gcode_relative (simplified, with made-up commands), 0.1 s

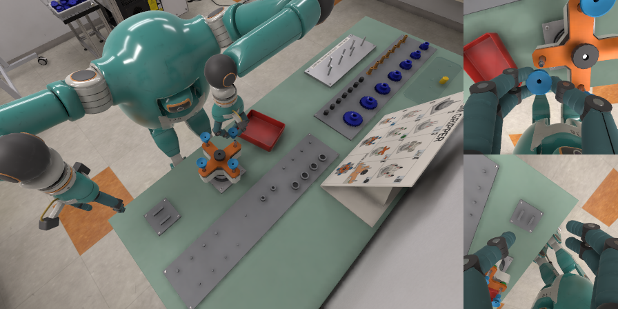R 419 -331 234, 0 1 -100, -73 -69 0, 63, tips 0 -41 145, 12 39 147, -12 39 146. L 387 55 171, 1 6 -100, -9 -99 -6, 14, tips 0 16 146, 12 -16 147, -12 -13 146. Base. Camera 745 -158 756, -43 25 -87, 57 82 -5

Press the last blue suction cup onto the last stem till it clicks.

T1 G91 G1 X0.0 Y0.0 Z0.0 A0.0 B0.0 C0.0 S63.1
T2 G91 G1 X0.4 Y-0.2 Z-0.5 A0.0 B0.0 C0.0 S0.0
